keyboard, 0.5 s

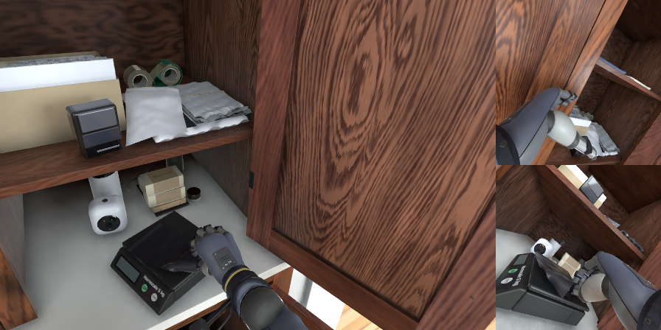R -80 540 471, -38 69 62, -42 -72 55, 5, tips 22 37 125, 21 50 122, 4 64 125, -12 69 122, -28 75 109. L -370 -3 287, 64 30 70, 63 31 -71, 96, tips 15 12 123, 21 -106 124, 4 -106 125, -13 -107 122, -28 -104 102. Camera 1547, 3 54 84, 100 -5 0

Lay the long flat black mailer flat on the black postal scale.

R> a15 r1 w18 k3 e3 x5
